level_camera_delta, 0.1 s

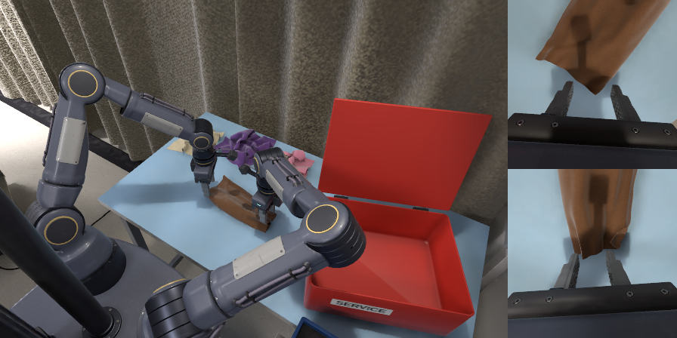R 42 808 593, 0 100 0, 53 0 85, 39. L -149 809 708, 0 100 0, -13 0 -99, 55. Base. Camera 868, 0 72 70, 100 0 0

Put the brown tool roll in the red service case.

R499500499 L500500501500481500500 B500500500
